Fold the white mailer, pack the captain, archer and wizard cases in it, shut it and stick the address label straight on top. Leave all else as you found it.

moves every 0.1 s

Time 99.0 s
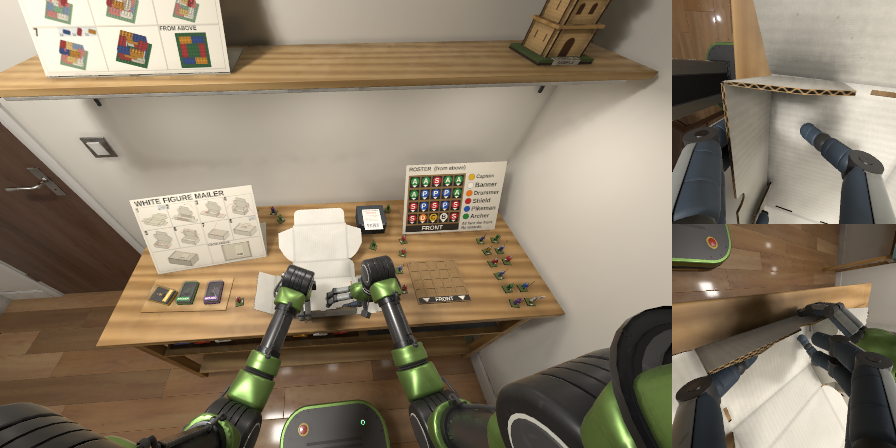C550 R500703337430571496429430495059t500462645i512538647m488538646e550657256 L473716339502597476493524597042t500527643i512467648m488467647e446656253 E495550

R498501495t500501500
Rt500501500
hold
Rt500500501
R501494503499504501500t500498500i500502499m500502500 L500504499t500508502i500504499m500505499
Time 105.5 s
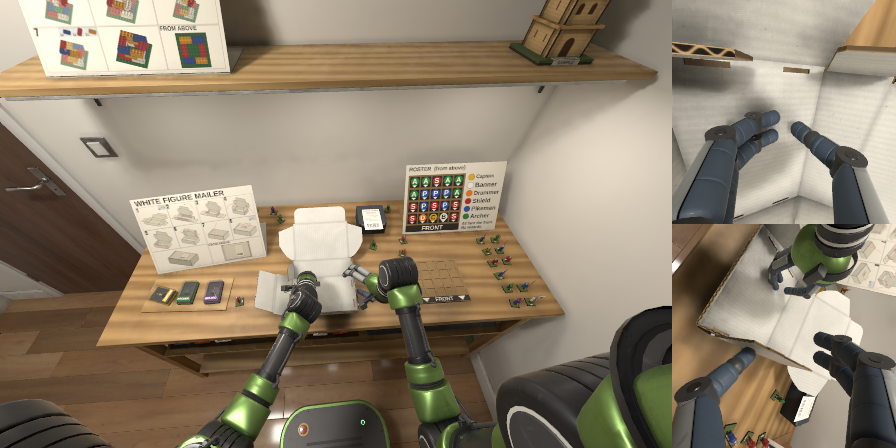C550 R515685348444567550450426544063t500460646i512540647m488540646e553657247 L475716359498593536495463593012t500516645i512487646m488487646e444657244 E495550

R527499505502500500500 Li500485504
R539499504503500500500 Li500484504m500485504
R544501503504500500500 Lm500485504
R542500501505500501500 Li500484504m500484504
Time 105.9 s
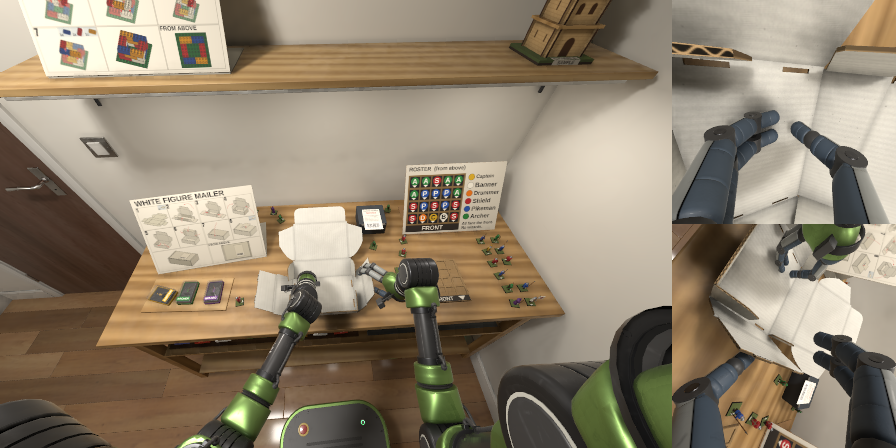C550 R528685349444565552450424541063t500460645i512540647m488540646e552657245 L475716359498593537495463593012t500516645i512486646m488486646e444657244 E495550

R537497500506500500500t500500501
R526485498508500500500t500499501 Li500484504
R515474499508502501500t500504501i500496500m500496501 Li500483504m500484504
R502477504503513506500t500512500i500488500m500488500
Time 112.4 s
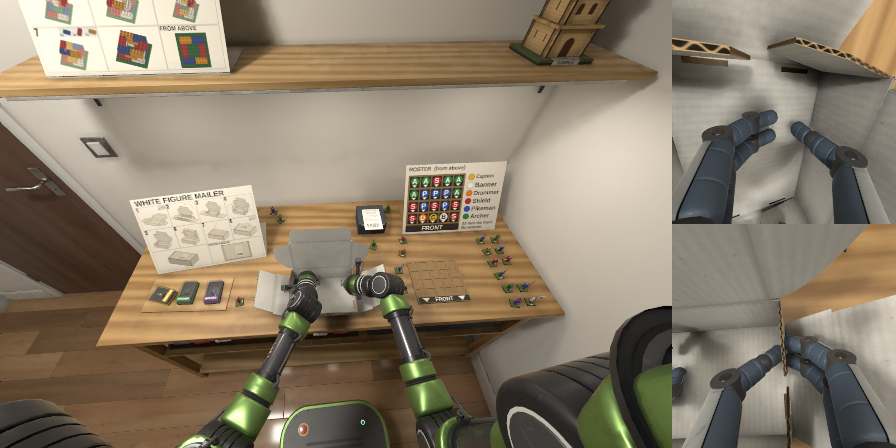C550 R515710361497585553600500506000t500493644i512507645m488507647e552657249 L475716359498593537495463593015t500516645i512484647m488484646e444657244 E495550

R499506496504500500500
R499507494509500501500 L499508498
R499509493513500501500 L499498498i500485504
R500509494514500501500 L499485499m500487504
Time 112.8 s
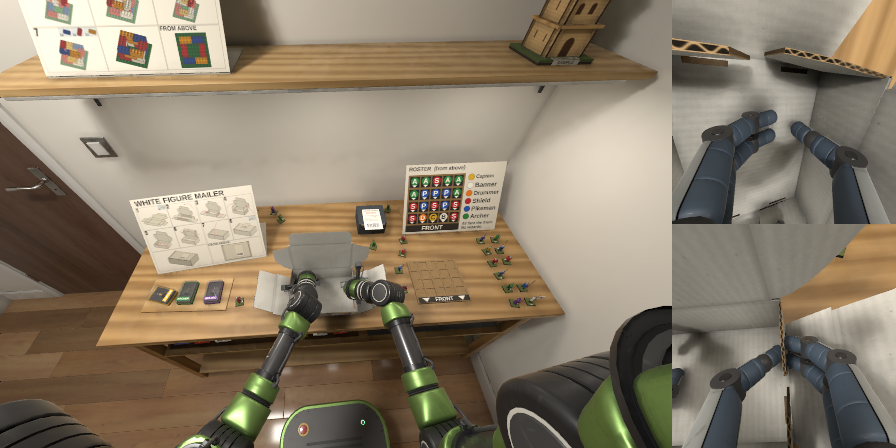C550 R515710361496579561600500506000t500493644i512507645m488507647e553657244 L475715359498593536495464593016t500516645i512483647m488482647e444657244 E495550

R500510494514501501500 L499468499
R500509494514502501500 L499456498500500500500t500505500i500493500m500495500
R498508495509504500500i500480491m500475485 L499461486496500500500t500513500i500497497m500497497
R497508496504507500500 L498472473492500500500t500521500i500492496m500491496
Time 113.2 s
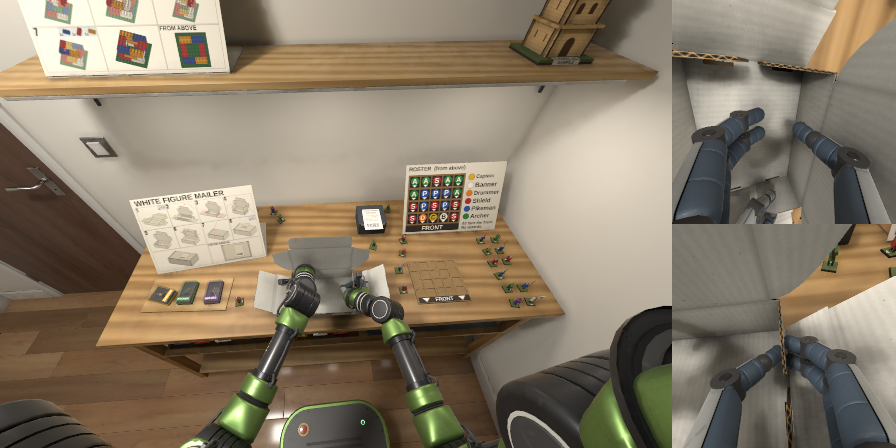C550 R515711360498567574600500503000t500493644i512507645m488507646e555656237 L474703357498594535494465594033t500520646i512470649m488471649e443657242 E495550

R495507496500509500500 L497479460487501499500t500519500i500492497m500490497
R495507496499509501500 L496482452484501499500m500492499
R495507497 L496492450482501499500
L497504453483501499500
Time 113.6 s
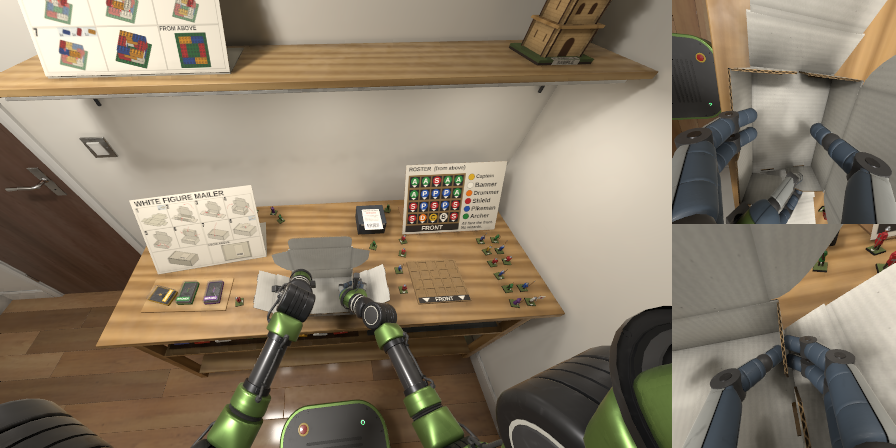C550 R514711360505566575600500493000t500493644i512507646m488507646e556656237 L473697341499598518495482598059t500539646i512462647m488462647e440657235 E495550

R498507497 L498517468488501499500
L499526485493500500500
L499534501496500500500
L499539510495500500500
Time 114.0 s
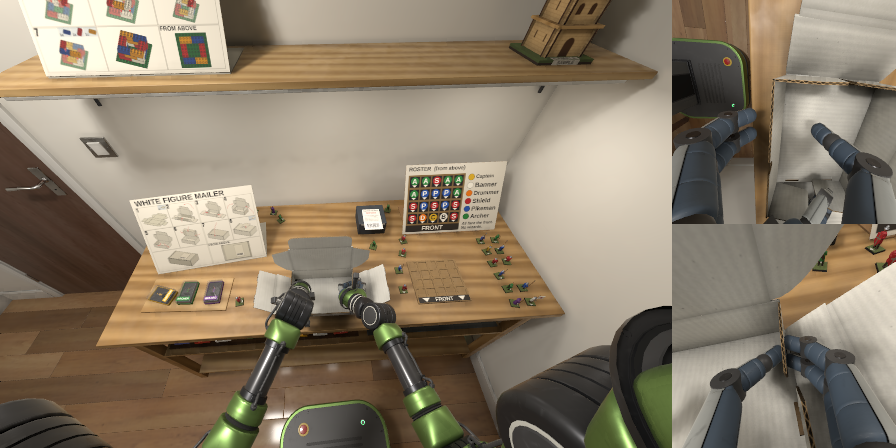C550 R514711360506566575600500492000t500493644i512507646m488507646e556656237 L473705333500600506496494600060t500539646i512462647m488462647e439657233 E495550

L499537514492500500500
L499531515489500499500
L499521514487500499500
L499512512487500499500
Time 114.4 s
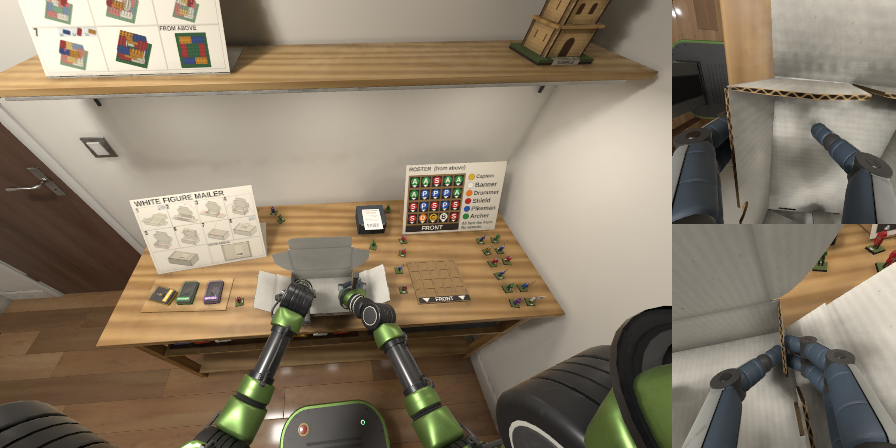C550 R514711360506566575600500492000t500493644i512507646m488507646e556656237 L473716338500600494496506600059t500538645i512462647m488462647e443657243 E495550

L499507507
L499507504495500500500t500505501
Lt500508502
Lt500510502
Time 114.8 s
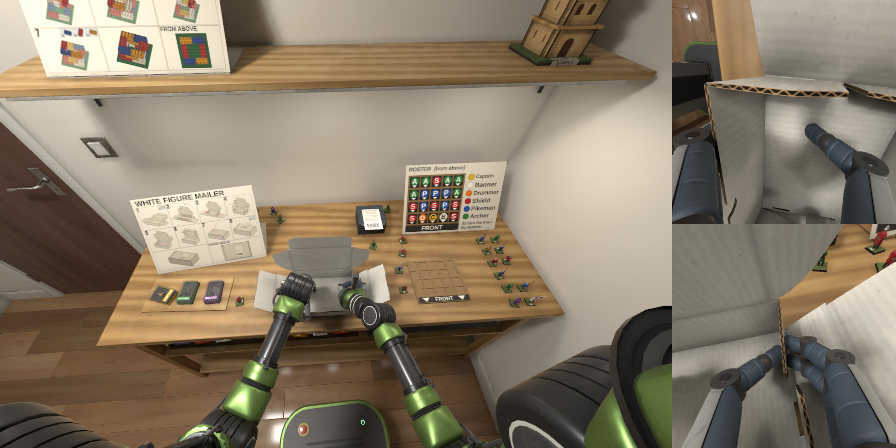C550 R514711360506566575600500492000t500493644i512507646m488507646e556656238 L472716341501599488496512599053t500531644i512461647m488461647e445657249 E495550

R499507497498500500500t500525485i500479489m500474485 Lt500513502
Lt500514502i500501500
Lt500516502
Lt500503503
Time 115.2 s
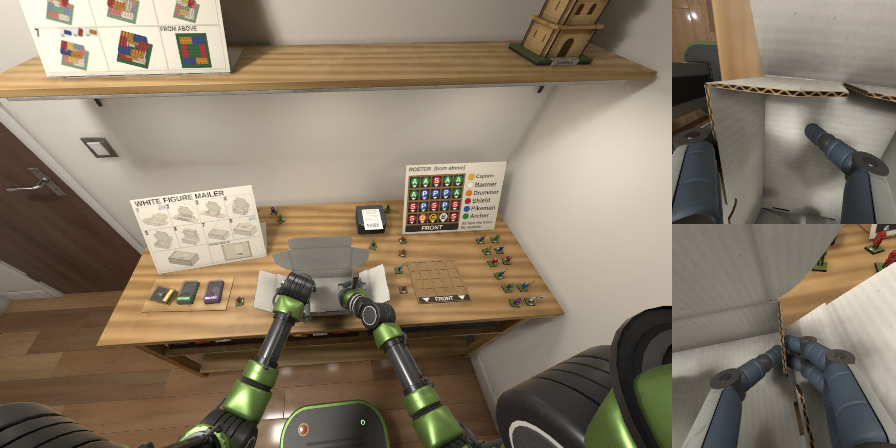C550 R514711360506566575600500492000t500493644i512507646m488507646e556656238 L472716341501599488496512599053t500532644i512461647m488461647e445657249 E495550

Lt500499502i500503500m500503500
Lt500494500i500507499m500507499
Lt500492499i500509499m500510499
hold
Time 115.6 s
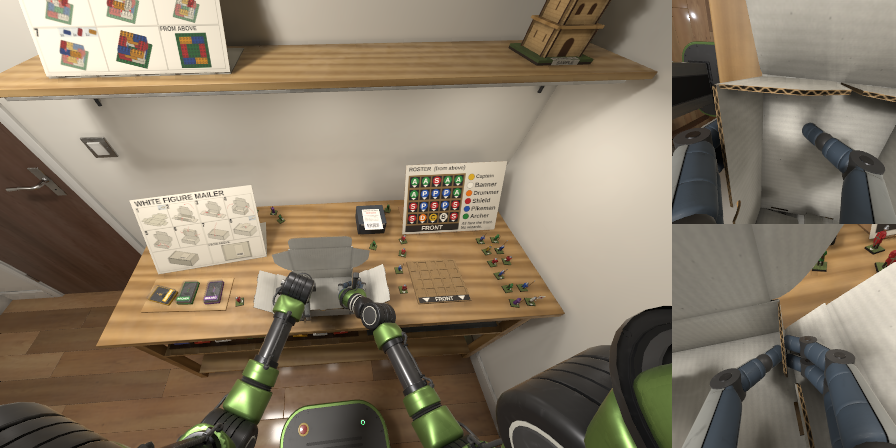C550 R514711360506566575600500492000t500493644i512507646m488507646e556656238 L472716341501599489496512599048t500528644i512463646m488463647e445657249 E495550

Lt500492499i500510499m500510499
Lt500493499i500510499m500510499
Lt500494499
Lt500495499i500510499m500510499
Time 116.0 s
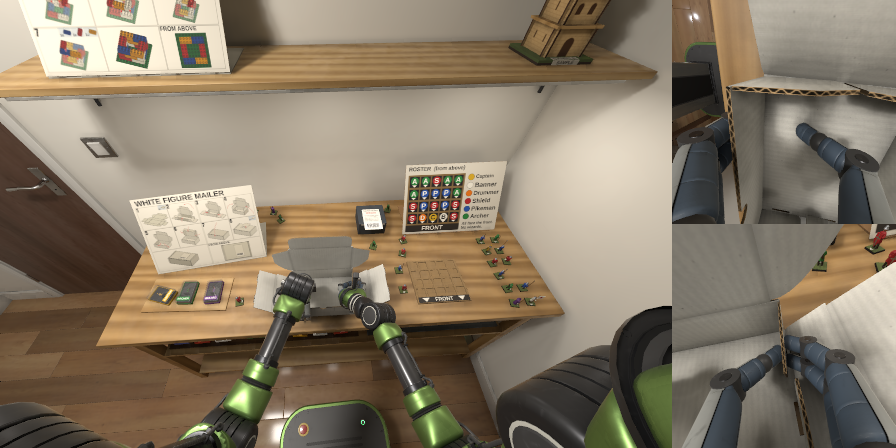C550 R514711360506566575600500492000t500493644i512507646m488507646e556656238 L472717341501599487496513599037t500521643i512466646m488467646e445657249 E495550

hold
Lt500499501i500507499m500508499
Lt500502502i500505500m500505500
Lt500504502i500504500m500504500
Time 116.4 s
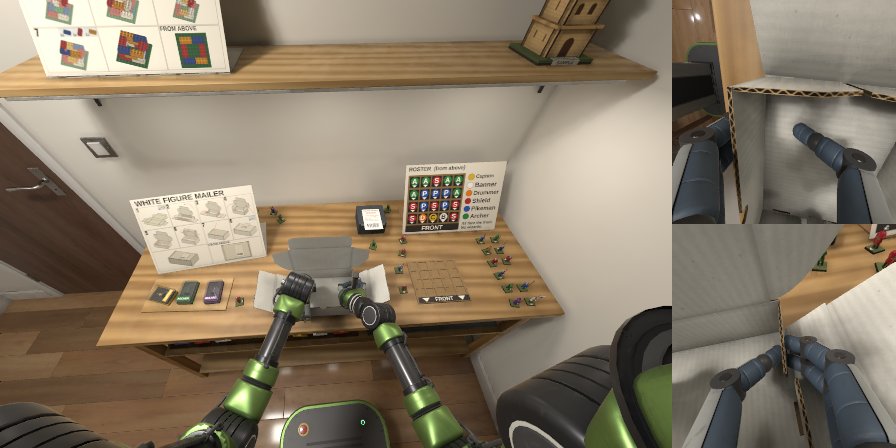C550 R514711360506566575600500492000t500493644i512507646m488507646e556656238 L472717341501599487496513599033t500518642i512468646m488468646e445657249 E495550

Lt500506502i500503500m500503500
R499507497499500500500 L499505500t500507503i500502500m500502500
R499507497503500500500 Lt500508503i500501500m500501500
R499508496506500500500
R499508496509500500500 Lt500509503
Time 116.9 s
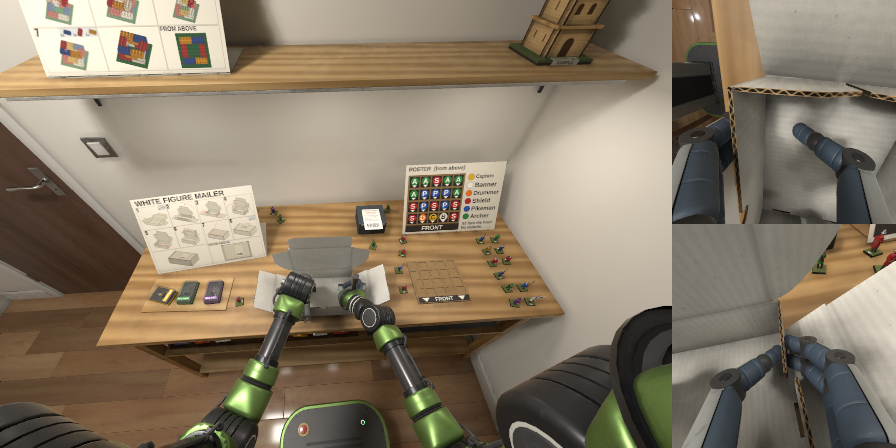C550 R514711360506563578600500492000t500493644i512507646m488507646e557656237 L472717341501599487496513599034t500518642i512466646m488467647e445657249 E495550

R499508496509500499500
R499508496510500499500 Li500501500m500501500
R499508496509501499500
R500508496506501500500
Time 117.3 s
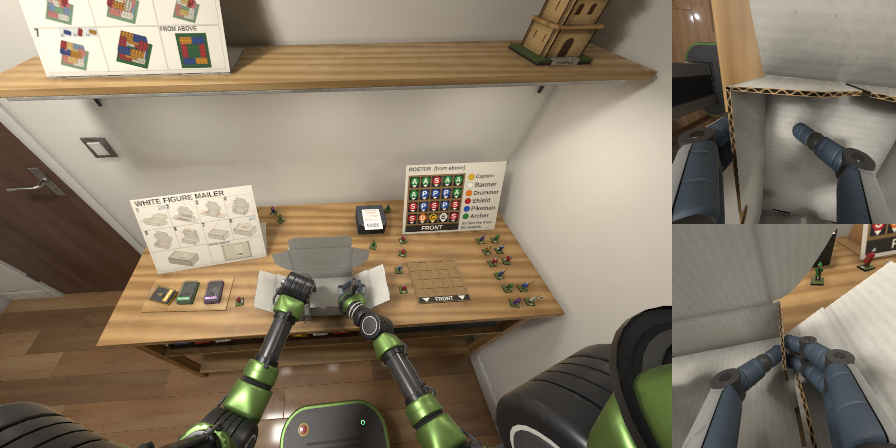C550 R514712360507552585600500491000t500493644i512507646m488506645e558656235 L472717341501599487496513599035t500518642i512466646m488466647e445657249 E495550

R500507497503500500500
hold
R499507497500500500500
hold
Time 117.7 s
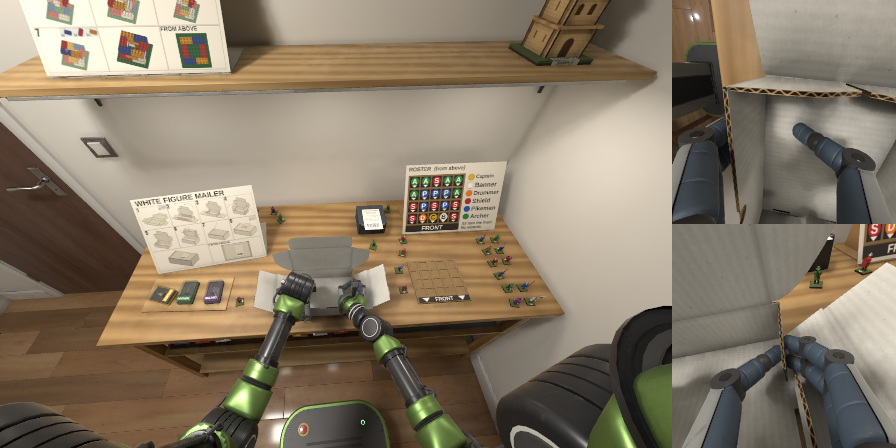C550 R514712360508550586600500491000t500493645i512506646m488506645e558656235 L473717341501599487496513599035t500518642i512466646m488466647e445657250 E495550

R499507497
Rt500528482i500480488m500478489
hold
R499507497502500500500
R499507497503500500500
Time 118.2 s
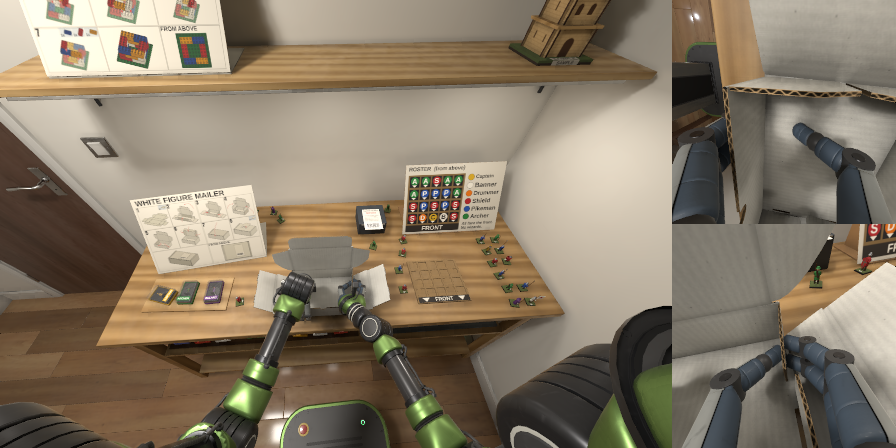C550 R514712360508550586600500491000t500493645i512506646m488506645e558656235 L473717341501599487496513599035t500518642i512466646m488466647e445657250 E495550

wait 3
R499507497
hold
L499504500t500510503i500501500
L499501498t500514503i500499500m500499500
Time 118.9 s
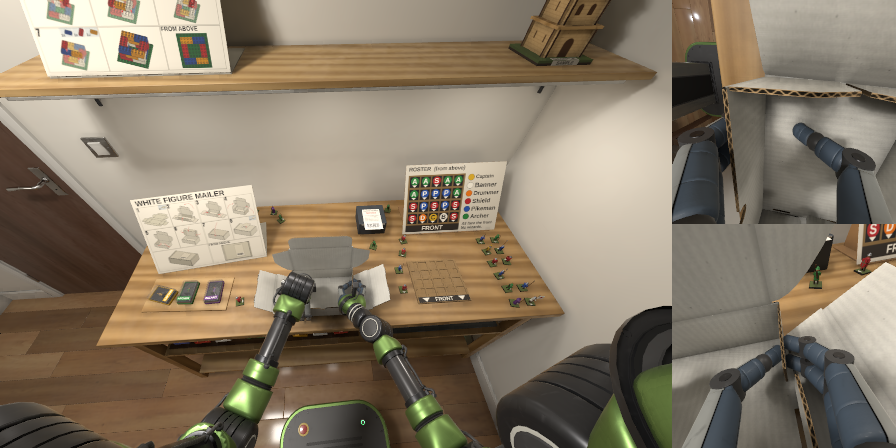C550 R514712360508550586600500491000t500493645i512506646m488506645e558656235 L473717341501599487496513599035t500518643i512466646m488466647e445657250 E495550

L499499497t500521503i500494500m500494500
L500499498t500525503i500490500m500490500
L500498499t500523502
L501490498t500520501
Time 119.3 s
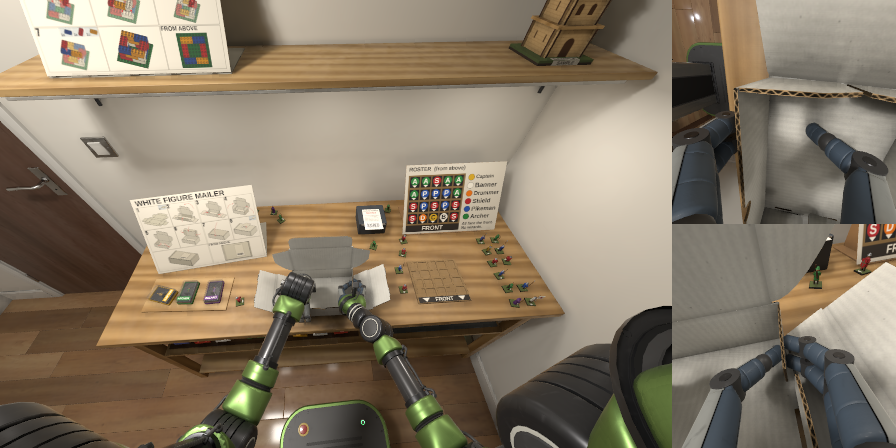C550 R514712360508550586600500491000t500493645i512506646m488506645e559656235 L473716340501599487496513599060t500536645i512458647m488459647e445657249 E495550

L500478496t500517500
L501462495t500506500
L501451496501499500500t500496500i500504500m500504500
L502452501509496502500t500488500i500512500m500512500
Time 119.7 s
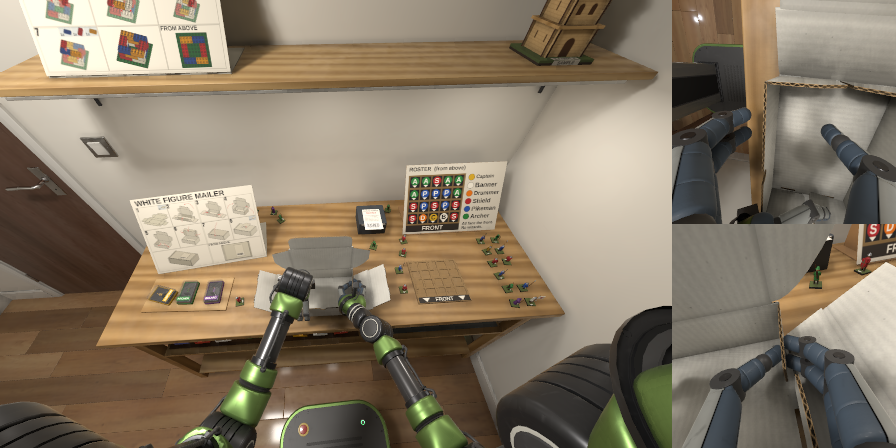C550 R514712360508550586600500491000t500493645i512506646m488506645e559656235 L473704338501599487495513599075t500549646i512457646m488457647e445657247 E495550

L503457509519493504500t500488500i500512500
L504459516532492505500t500488500i500512500m500512500
L504457522543493505500t500488500i500512500m500512500
L502459531549500504500t500488500i500512500m500512500
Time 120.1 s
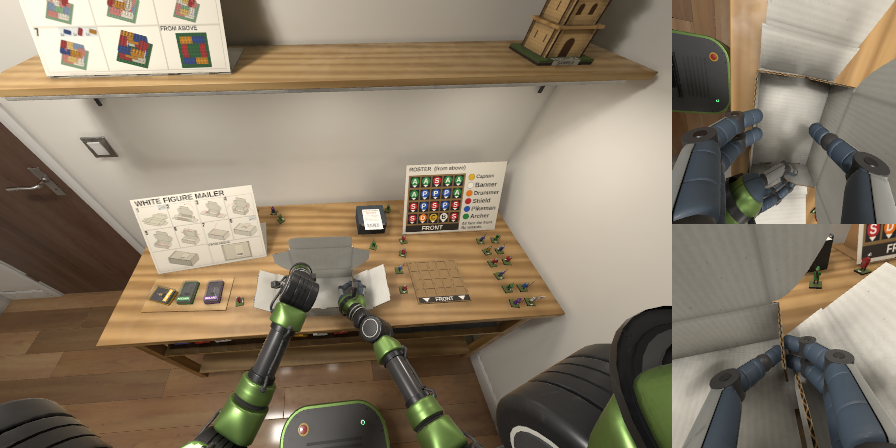C550 R514712360508550586600500491000t500493645i512506646m488506645e559656235 L473688344495598522486478597047t500535646i512470647m488470647e442657239 E495550

L502465539549507504500t500488500i500512500m500513500
L502478539537510503500t500487500i500511500m500507500
L502489537522509502500t500488500i500505500m500506500
L500497541510506501500t500494500i500504500m500504500
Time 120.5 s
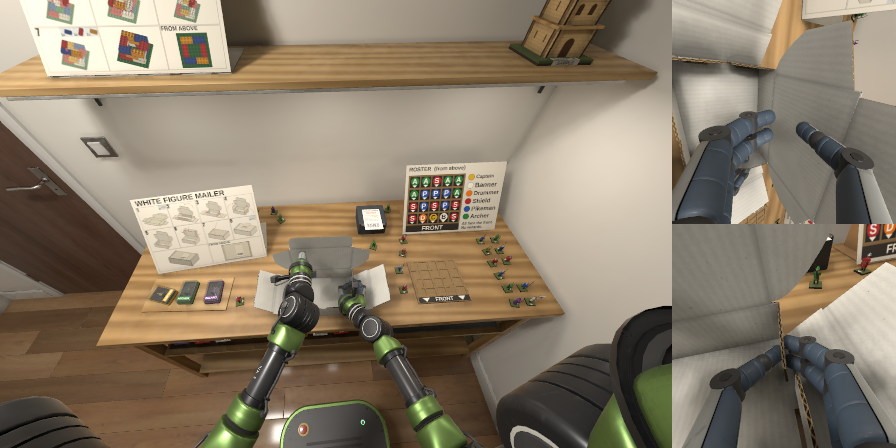C550 R514712360508550586600500491000t500493645i512506646m488506645e559656235 L474678359496577564495436577021t500520646i512483647m488482647e439657233 E495550

L499500547t500497499i500502499m500503499
L499504546t500492496i500509497m500509497
L499506539501500500500t500499500i500501500m500501500
L499506524
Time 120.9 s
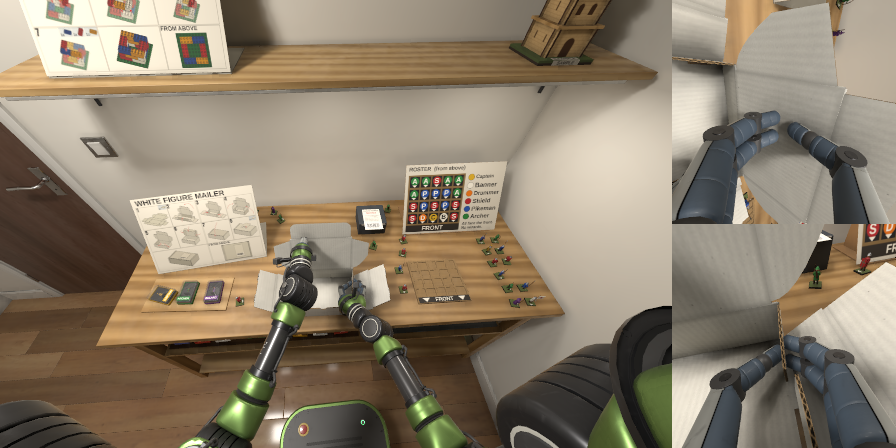C550 R514712360508550586600500490000t500493645i512506646m488506645e559656235 L473679374498574567497433574006t500511643i512488645m488488645e444657244 E495550

L500503507t500506503
L501496479t500506503
L501492453t500506503
L497492438t500505502
